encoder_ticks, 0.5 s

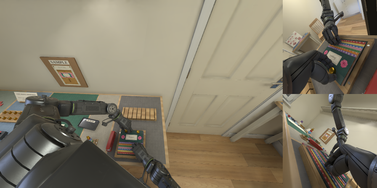R joints 11 9 -75 78 -24 7 36, 270 205 39, 17 63 -76, 20 73 65, 0, tips 8 35 101, 17 37 103, 3 42 106, -10 42 102, -23 40 92. L joints 14 70 -56 97 106 -41 -84, 336 306 50, 0 1 -100, -16 99 1, 22, tips 12 -22 105, 20 -56 105, 5 -56 106, -8 -33 53, -18 -34 47. Torso joints 868. Base. Head 33 46. Camera 119 46 739, 58 38 -72, 54 -84 0
2173,2152,1196,2930,1780,2125,2458,0,8,35,101,17,37,103,3,42,106,-10,42,102,-23,40,92,2212,2841,1411,3150,3252,1586,1096,22,12,-22,105,20,-56,105,5,-56,106,-8,-33,53,-18,-34,47,868,0,0,2048,2421,2571

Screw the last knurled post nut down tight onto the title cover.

2173,2150,1195,2927,1781,2125,2458,0,9,35,101,17,36,103,4,39,104,-10,42,102,-23,40,91,1979,2877,1553,3294,2579,1857,2095,22,13,-22,105,20,-56,105,5,-56,106,-8,-34,56,-17,-33,50,867,0,0,2048,2421,2571
